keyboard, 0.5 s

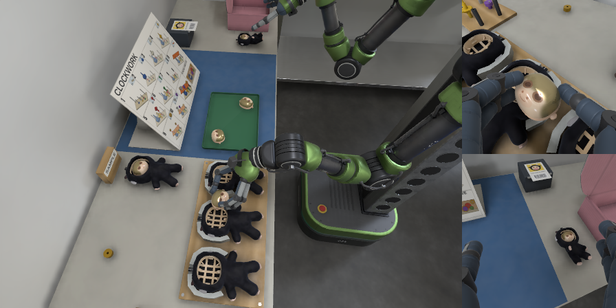R 113 556 1000, -72 57 39, 40 -13 91, 126, tips 0 -75 146, 12 74 147, -12 74 147. L -40 679 294, -63 56 -54, -56 15 82, 41, tips 0 30 145, 12 -25 146, -12 -32 147. Camera 775, -1 84 54, 100 1 0

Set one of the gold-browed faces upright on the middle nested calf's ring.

L> a8 f5 s27 q7 x15
